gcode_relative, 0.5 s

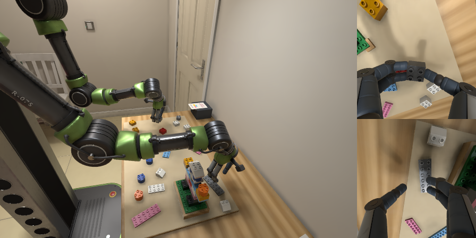R 690 -245 67, 0 0 -100, -94 -33 0, 40, tips 0 -29 146, 12 28 147, -12 28 147. L 499 184 67, -1 0 -100, 52 85 -1, 25, tips 0 20 127, 12 -22 130, -12 -22 130. Base. Camera 409 -617 601, 21 81 -55, 97 -22 5

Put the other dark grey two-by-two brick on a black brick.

T1 G91 G1 X-0.3 Y0.0 Z0.2 A0.0 B0.0 C0.0 S39.5
T2 G91 G1 X-73.3 Y-78.2 Z2.1 A-1.1 B0.7 C-35.6 S10.1
T2 M100 (index) 0.0 0.9 -0.5
